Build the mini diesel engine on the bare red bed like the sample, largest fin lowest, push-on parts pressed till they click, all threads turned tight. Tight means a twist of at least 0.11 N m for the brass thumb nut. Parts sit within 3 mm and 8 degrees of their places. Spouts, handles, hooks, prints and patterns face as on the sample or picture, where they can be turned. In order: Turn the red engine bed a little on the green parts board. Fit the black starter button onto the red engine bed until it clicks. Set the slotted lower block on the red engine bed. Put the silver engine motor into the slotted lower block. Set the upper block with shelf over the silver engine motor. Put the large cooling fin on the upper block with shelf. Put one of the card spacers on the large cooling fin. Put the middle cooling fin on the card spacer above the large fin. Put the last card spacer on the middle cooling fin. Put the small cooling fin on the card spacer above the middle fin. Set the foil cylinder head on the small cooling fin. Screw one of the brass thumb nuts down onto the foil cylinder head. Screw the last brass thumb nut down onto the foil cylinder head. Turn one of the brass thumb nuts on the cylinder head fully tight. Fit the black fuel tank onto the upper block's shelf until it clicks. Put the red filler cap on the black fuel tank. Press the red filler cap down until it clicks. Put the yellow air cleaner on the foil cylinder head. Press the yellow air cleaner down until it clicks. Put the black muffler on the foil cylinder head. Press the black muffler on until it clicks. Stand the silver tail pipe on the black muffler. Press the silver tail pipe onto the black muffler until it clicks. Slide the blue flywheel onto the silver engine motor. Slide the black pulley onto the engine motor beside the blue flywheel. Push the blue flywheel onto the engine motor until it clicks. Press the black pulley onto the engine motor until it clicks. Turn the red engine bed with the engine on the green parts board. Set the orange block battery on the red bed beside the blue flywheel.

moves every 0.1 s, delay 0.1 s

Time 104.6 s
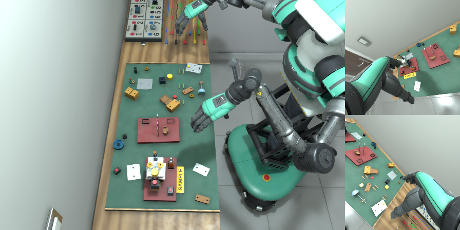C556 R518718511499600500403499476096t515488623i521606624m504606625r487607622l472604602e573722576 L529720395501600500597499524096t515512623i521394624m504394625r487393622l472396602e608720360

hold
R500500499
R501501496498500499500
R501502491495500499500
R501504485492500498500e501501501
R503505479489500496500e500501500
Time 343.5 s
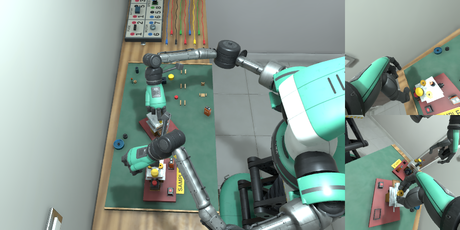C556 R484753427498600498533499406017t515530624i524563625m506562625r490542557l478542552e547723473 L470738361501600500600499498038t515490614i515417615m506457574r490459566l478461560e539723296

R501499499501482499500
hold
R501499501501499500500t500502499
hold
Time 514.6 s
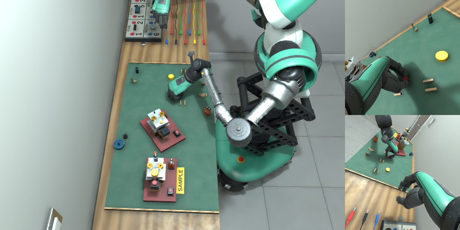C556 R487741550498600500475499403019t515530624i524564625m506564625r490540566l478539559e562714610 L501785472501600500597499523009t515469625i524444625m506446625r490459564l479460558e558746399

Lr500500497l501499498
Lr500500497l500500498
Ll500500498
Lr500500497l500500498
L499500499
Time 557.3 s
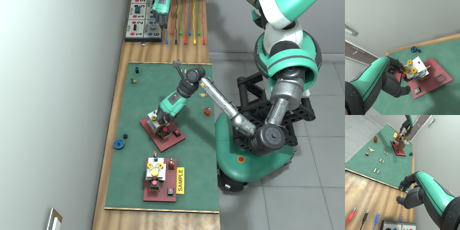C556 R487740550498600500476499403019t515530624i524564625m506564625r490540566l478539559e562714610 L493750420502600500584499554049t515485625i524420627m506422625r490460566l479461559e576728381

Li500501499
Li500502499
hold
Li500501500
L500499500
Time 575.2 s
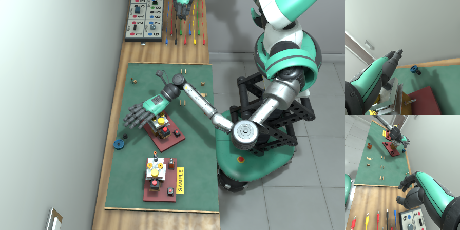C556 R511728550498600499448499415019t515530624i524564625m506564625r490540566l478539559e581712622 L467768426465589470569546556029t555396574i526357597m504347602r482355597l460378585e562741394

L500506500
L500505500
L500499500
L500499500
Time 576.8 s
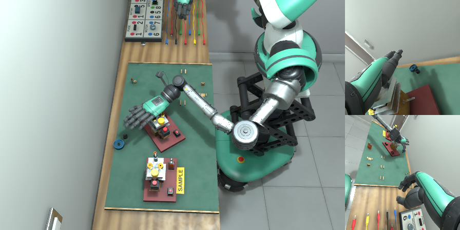C556 R511728550498600499448498415019t515530624i524564625m506564625r490540566l478539559e581712622 L467769426464588470569547555029t555396574i526357597m504347602r482355597l460378585e562742394

L500514498
L500515498499500501500
L500515497
hold
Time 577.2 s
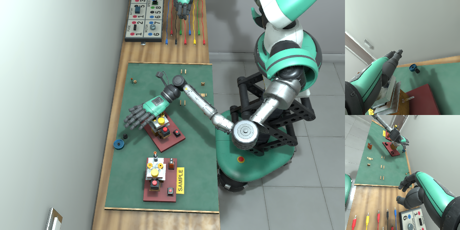C556 R511728550498600499448498415019t515530624i524564625m506564625r490540566l478539559e581712622 L467769426465589470569546556029t555396574i526357597m504347602r482355597l460378585e562742394

hold
hold
L499512498
L499510498
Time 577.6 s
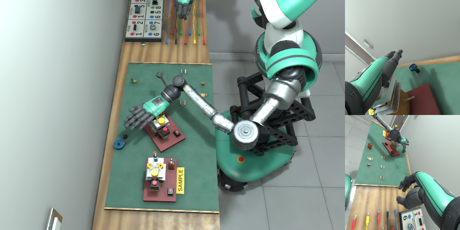C556 R511728550498600499448498415019t515530624i524564625m506564625r490540566l478539559e581712622 L467769426465589471570545556029t555396574i526357597m504347602r482355597l460378585e562742394

L499508498
L499505498
L499503499499500502500
L499501499
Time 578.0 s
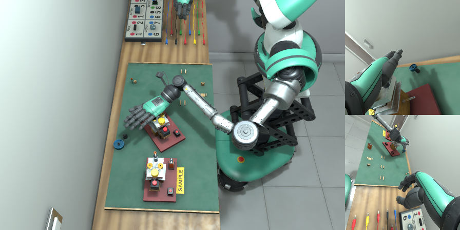C556 R511728550498600499448499415019t515530624i524564625m506564625r490540566l478539559e581712622 L467769426465589470569546556029t555396574i526357597m504347602r482355597l460378585e562742394

L499499499
L499497500500500501500
L500495500
L500494501
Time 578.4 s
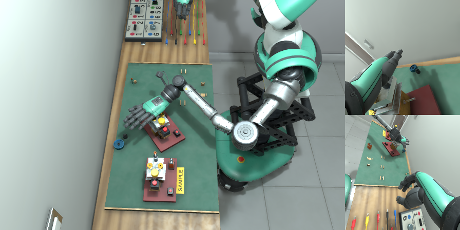C556 R511728550498600499448499415019t515530624i524564625m506564625r490540566l478539559e581712622 L467768426465589471569546556029t555396574i526357597m504347602r482355597l460378585e562742394

hold
L500498500
hold
hold
L500493500
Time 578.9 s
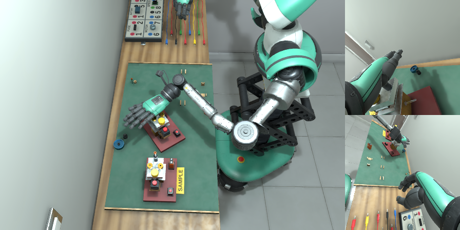C556 R511728550498600499448499415019t515530624i524564625m506564625r490540566l478539559e581712622 L467767426464589470569546556029t555396574i526357597m504347602r482355597l460378585e562742394

L502484500
L507472500
L513466500e502486494
L518464500
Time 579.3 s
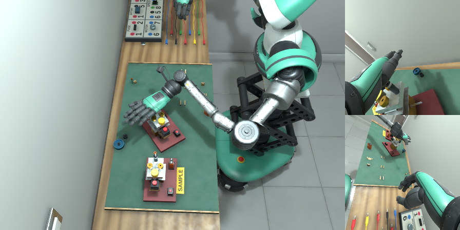C556 R511728550499600499448499415019t515530624i524564625m506564625r490540566l478539559e581712622 L469757426464589470569547556029t555396574i526357597m504347602r482355597l460378585e562738392

L521467499
L518475499
L512483499
L506492500
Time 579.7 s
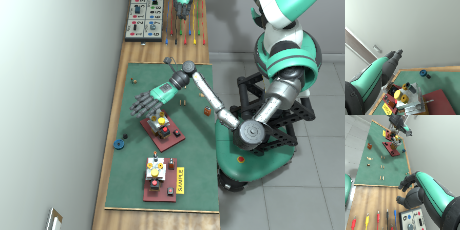C556 R511728550498600499448499415019t515530624i524564625m506564625r490540566l478539559e581712622 L476746426464588470569547555029t555396574i526357597m504347602r482355597l460378585e564735390

L502497500
hold
hold
hold
B500505500
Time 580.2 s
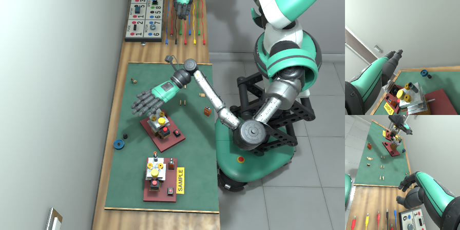C556 R511728550498600499448499415019t515530624i524564625m506564625r490540566l478539559e581712622 L476746426464589470569546556029t555396574i526357597m504347602r482355597l460378585e564734390

B500513500
B500522500
B500531500
B499540500
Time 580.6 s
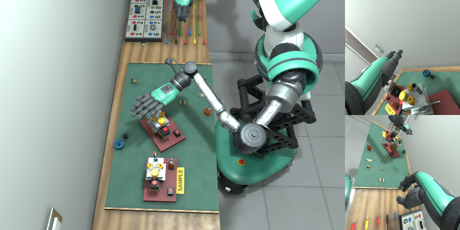C556 R511728543498600499448498415019t515530624i524564625m506564625r490540566l478539559e581712615 L476746418464588470569547555029t555396574i526357597m504347602r482355597l460378585e564734382

B499548500
B499553500
B500558499
B499561499
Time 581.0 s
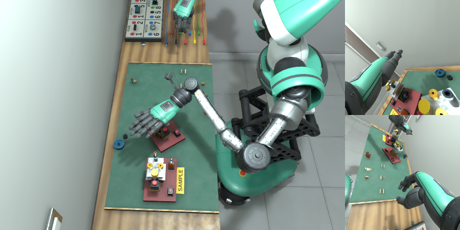C556 R511728521498600499448499415019t515530624i524564625m506564625r490540566l478539559e581712593 L476746397464589470569547555029t555396574i526357597m504347602r482355597l460378585e564734360

B499564500
B499565500
B500564500
B499561500
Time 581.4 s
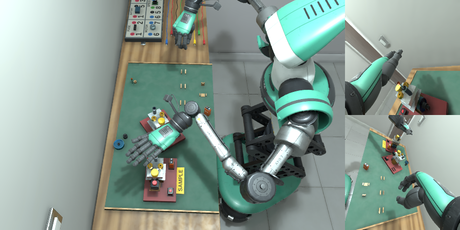C556 R510728494498600499448499415019t515530624i524564625m506564625r490540566l478539559e580712567 L476746370464589471569546555029t555396574i526357597m504347602r482355597l460378585e563734334

B499558500
B499553499
B500547499
B500540500
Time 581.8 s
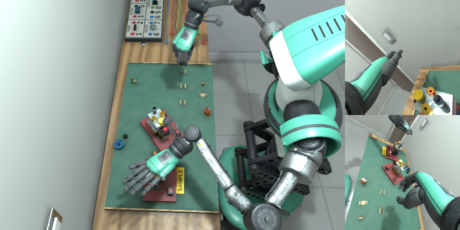C556 R510728472498600500448499415019t515530624i524564625m506564625r490540566l478539559e580712545 L475746348464589471569546555029t555396574i526357597m504347602r482355597l460378585e563734312

B500532500
B500523500
B500513500
hold
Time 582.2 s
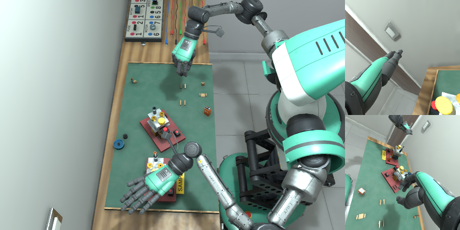C556 R510728461499600500448499415019t515530624i524564625m506564625r490540566l478539559e580712534 L475746337464589471569546556029t555396574i526357597m504347602r482355597l460378585e563734302

hold
hold
hold
hold
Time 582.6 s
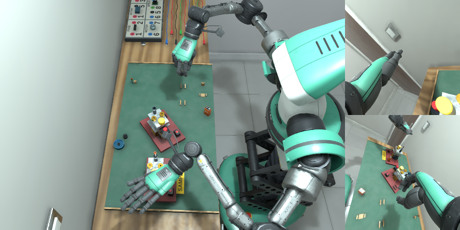C556 R510728463498600499448499415019t515530624i524564625m506564625r490540566l478539559e580712535 L475746338464589470569546555029t555396574i526357597m504347602r482355597l460378585e563734302

hold
R500505500e495513499 L500505500e498516503
R499514501e488532498 L499514501e496539508
R498524500500500499500e483548497 L498525501500500499500e494557512
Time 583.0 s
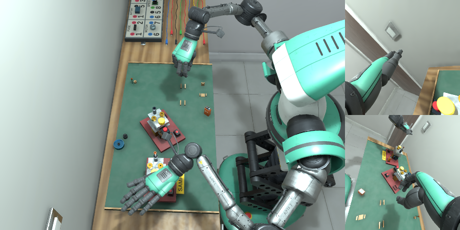C556 R510731462498600499448499415019t515530624i524564625m506564625r490540566l478539559e578718534 L475748338464589471569546555029t555396574i526357597m504347602r482355597l460378585e562741303

R497527500e483551497 L498528500500500499500e494562514
R499526500e484551496 L499528499e494562515
R501520500e483548495 L501521499e493559517
R503511500e481542493 L503511499e491553520
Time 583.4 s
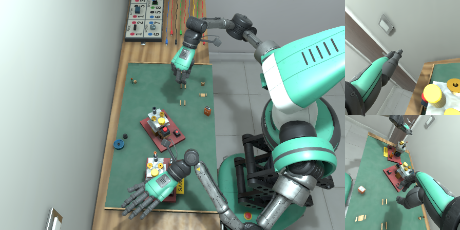C556 R509742462499600499448499415019t515530624i524564625m506564625r490540566l478539559e571738533 L474760338465589471570545555029t555396574i526357597m504347602r482355597l460378585e560766309

R503502499500500501500e485528493 L503502500e493538521
Re492512495 L502497500499499501500e497518514
hold
hold
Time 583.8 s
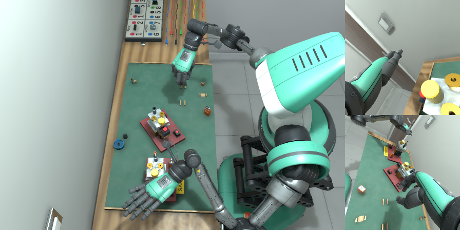C556 R510742462498600499448498415019t515530624i524564625m506564625r490540566l478539559e567746531 L475759338464588470569547555029t555396574i526357597m504347602r482355597l460378585e558776315

L500502500
Ri500501500
Rt500495501i500507502m500496497 L499501500
Rt500481503i498521503m499484484
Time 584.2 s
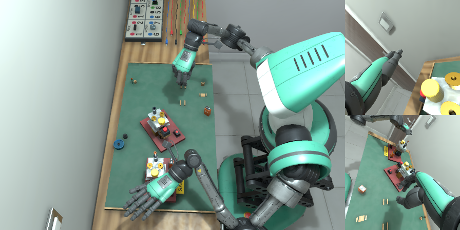C556 R510742462499600499448498415020t515529624i524566626m506563624r490540566l478539559e568746531 L475760338464588470569547555029t555396574i526357597m504347602r482355597l460378585e558776315

Rt500468501i497533501m499481468
Rt500465498i493533497m499486461
Rt500475496i493521495m500497470
Rm501500483
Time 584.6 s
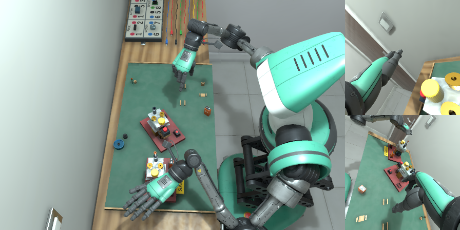C556 R510742462499600499448498415066t515492624i517602625m505544582r490540566l478539559e567746531 L475760338464588470569547555029t555396574i526357597m504347602r482355597l460378585e558776315

Rm501500492
Rm501499496
hold
hold
R492503505500502500500t501508501i500496501
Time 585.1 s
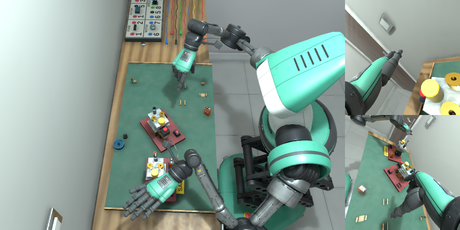C556 R510742462499600499448498415071t515488623i515604624m506544574r490540566l478539559e568746531 L475760338464588470569547555029t555396574i526357597m504347602r482355597l460378585e558776315

R484506509500505500500t501514501i500491501
R476509513500514500500t500515501i500488501
R471511515500523500500t500513500
R470511516500528500500t500513500i500497498
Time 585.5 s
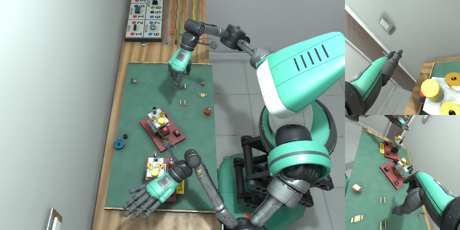C556 R502745466499600499437499423051t515502624i515591627m506544574r490540566l478539559e568746531 L475760338464588470569547555029t555396574i526357597m504347602r482355597l460378585e558776315

R472511514501530500500t500513500i500494499
R473510514501531501500t500512500i500490499
R473510514500531501500t500510500i500488500
R473510514500531500500t500509500i500488500
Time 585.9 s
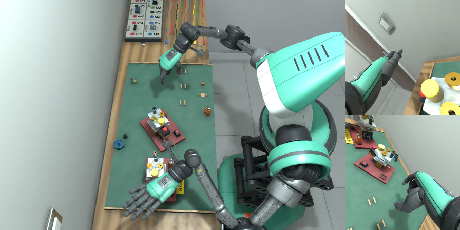C556 R491750472499600500411499455031t515517624i515583625m506544574r490540566l478539559e566746530 L475760338464588470569547555029t555396574i526357597m504347602r482355597l460378585e558776315

R473510514501531500500t500508500i500488500
R473510514501531501500t500508500i500488500
R473510513501531501500t500501500i500497500
R473510514500531500500t501511497i501488497m500500498r500500498l501501499e483498487
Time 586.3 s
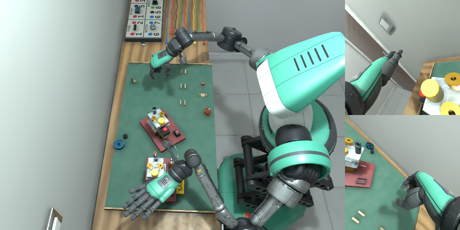C556 R480754478499600500400499497014t515527624i515568625m506544574r490540566l478539559e561747526 L475760338464588470569547555029t555396574i526357597m504347602r482355597l460378585e558776315

R473510514500531500500t500502500i500496500m499500500r500500501l501500500
R473510514501531501500t501508498i501491498m500500499r500500499
R473511513501531501500t499496501i499504501m500500501r500500501l500500501
R473511514501531500500t500503499i500497499
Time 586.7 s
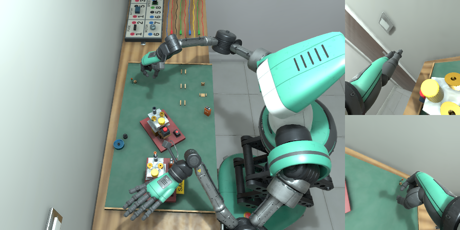C556 R469758484500600499408500540005t516533623i516561624m506544573r490540565l479539559e553747519 L475760338464588470569547555029t555396574i526357597m504347602r482355597l460378585e558776315

R473511514501531500500t501513496i502487496m500500498r500501498l500501498
R473512514501531500500t500502500i500499500m500500501r500501500l501500500
R473513514501531501500t500510497i501492497m500500498r500500498l500500499
R471517514501525501500t499490503i498510503m500500502r500500502l500500501
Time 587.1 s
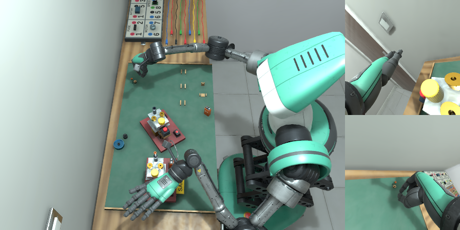C556 R457764490501600499434501575000t516538622i517556623m506544573r490541565l479539559e544745507 L475760338464588470569547555029t555396574i526357597m504347602r482355597l460378585e558776315

R471520514501518501500l500500501
R480521510501510500500
R491518505e497501494
R498511501
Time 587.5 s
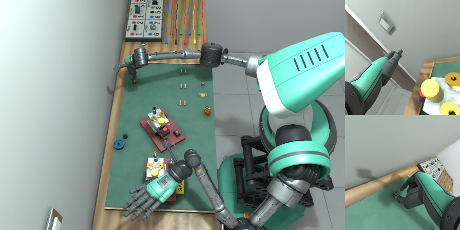C556 R448772495501600500452501588008t515530624i515563625m506544575r490541566l479539560e539745499 L475760338464588470569547555029t555396574i526357597m504347602r482355597l460378585e558776315

hold
hold
hold
hold
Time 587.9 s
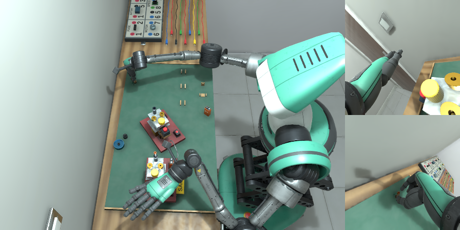C556 R448774495501600500452500588009t515529624i515563625m506544575r490541566l479539560e539745499 L475760338464588470569547555029t555396574i526357597m504347602r482355597l460378585e558777315

hold
R500507502
R499514504499500501500
R499517503
R500515501
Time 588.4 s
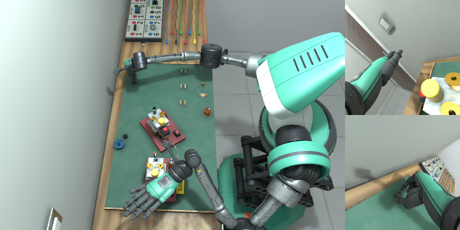C556 R447777496500600499452500588009t515529624i515563625m506544575r490541566l479539560e540747500 L475760338464588470569547555029t555396574i526357597m504347602r482355597l460378585e558777315

R501509500
R501504500
hold
hold
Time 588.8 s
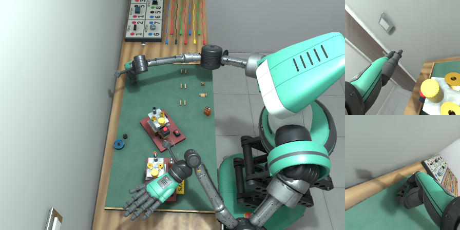C556 R447781496500600499452500588009t515529624i515563625m506544575r490541566l479539560e540749500 L475760338464588470569547555029t555396574i526357597m504347602r482355597l460378585e558777315

Rt500505500i501496500
hold
R500499500i500496500
Rt500504500i500496500
Rt500504500i500496500
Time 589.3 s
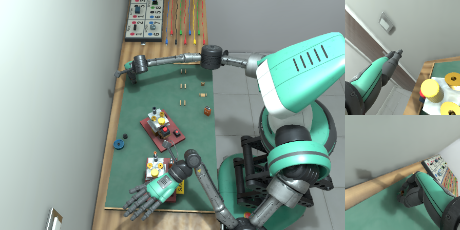C556 R447781496500600499452500588002t515534624i516559625m506544575r490541566l479539560e540749500 L475760338464588470569547555029t555396574i526357597m504347602r482355597l460378585e558777315

Rt499504500i500496500
Rt499504500i500495500
Rt500504500i501495500
Rt501503499i501496499m500500499r500500499
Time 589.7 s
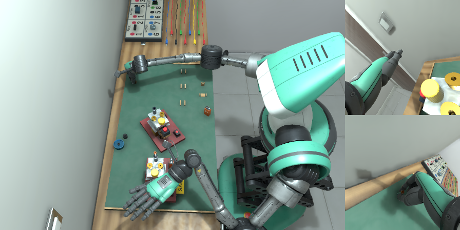C556 R447781496500600499452500588000t515538625i516556626m506544575r490541566l479539560e540749500 L475760338464588470569547555029t555396574i526357597m504347602r482355597l460378585e558777315

Rt501508497i501493497m500500497r500500497l500500497
Ri501493496
Rt501510497i501491497m500500497r500500497l501500497
Rm500500497r500500497l501501498
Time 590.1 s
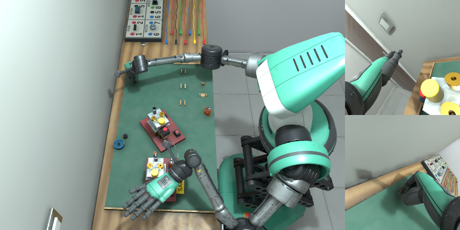C556 R447781496500600499452500588000t515539624i516555625m506544572r490541564l479539557e540749500 L475760338464588470569547555029t555396574i526357597m504347602r482355597l460378585e558777315

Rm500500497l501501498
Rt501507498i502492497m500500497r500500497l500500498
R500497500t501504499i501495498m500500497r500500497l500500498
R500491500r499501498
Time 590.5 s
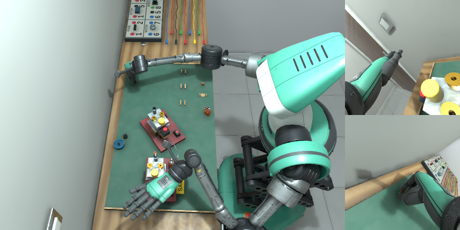C556 R447781496500600499452500588000t515539624i517555626m506544568r490541560l479540555e540748500 L475760338464588470569547555029t555396574i526357597m504347602r482355597l460378585e558777315

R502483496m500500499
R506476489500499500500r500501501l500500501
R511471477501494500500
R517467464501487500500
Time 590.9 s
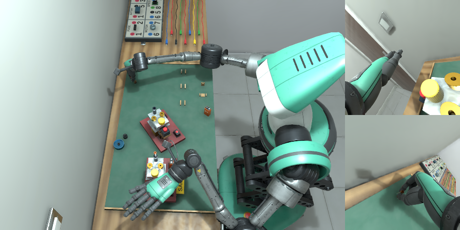C556 R449773493500600499451500587000t516540624i517553625m506544567r490541560l479540554e540746500 L475760338464588470569547555029t555396574i526357597m504347602r482355597l460378585e558777315

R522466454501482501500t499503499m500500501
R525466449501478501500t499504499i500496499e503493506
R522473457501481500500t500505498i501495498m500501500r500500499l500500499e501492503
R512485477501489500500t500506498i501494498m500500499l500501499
